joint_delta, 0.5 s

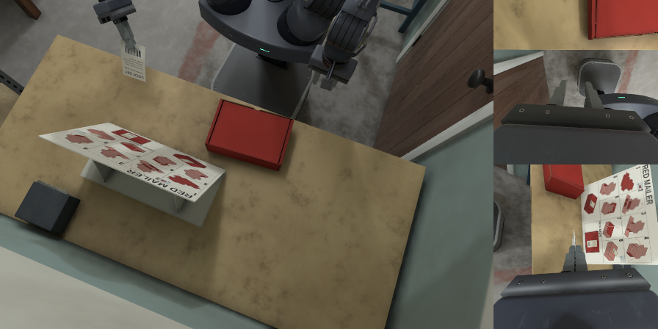R joints 33 5 16 110 32 46 -147, 465 -238 204, 48 55 -69, 78 9 61, 0. L joints 10 -6 6 115 -21 71 2, 322 299 186, 0 0 -100, 0 -100 0, 36. Torso joints 443. Base. Camera 839 305 1049, -23 -11 -97, -44 90 1

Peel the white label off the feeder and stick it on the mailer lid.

R316557566543387308752502 L500500500500500500500500 B500500500
